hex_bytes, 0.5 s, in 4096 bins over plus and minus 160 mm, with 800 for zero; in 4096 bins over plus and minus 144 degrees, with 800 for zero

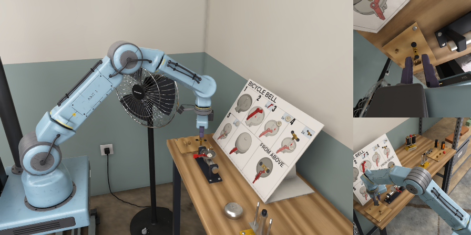R 107 569 990, 0 100 0, -10 -1 -100, 19. Camera 642, 0 45 89, 100 -1 0

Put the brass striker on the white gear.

8097FA9117FE8007EDBCE
